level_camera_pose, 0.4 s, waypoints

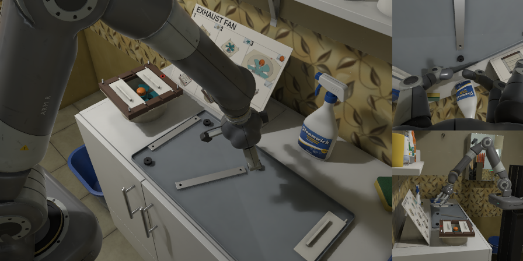R 133 697 606, 25 95 18, -19 -13 97, 18, tips 0 -22 158, 30 125 157, 0 19 160, -30 125 157. Camera 809, -1 71 70, 100 2 0
R533674401525595518481487597018t500500500i500500500m500500500r500500500

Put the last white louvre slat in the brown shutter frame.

R557678374513599510451498587018i500499501
